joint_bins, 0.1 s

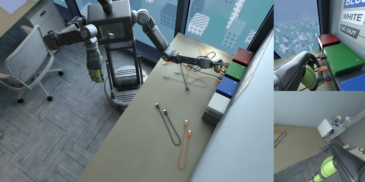R joints 123 19 -77 80 -96 101 -120, 502 -49 525, 0 0 -100, 100 0 0, 96, tips 15 -12 123, 21 106 124, 4 106 125, -13 107 122, -28 104 102. L joints 35 27 38 74 -46 -93 97, 373 721 149, 26 41 -87, 83 -56 -2, 4, tips 18 -32 107, 19 -58 109, 6 -45 63, -10 -42 56, -22 -42 51. Torso joints 475. Base. Camera 1150 161 1526, -45 -3 -89, 10 99 -8

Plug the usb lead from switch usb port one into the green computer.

128 128 128 128 128 128 128 255 128 128 128 128 128 128 128 128 128 128 128 128 128 128 128 130 129 128 125 128 129 129 0 128 128 128 128 128 128 128 128 128 128 128 128 128 128 128 128 128 128 128
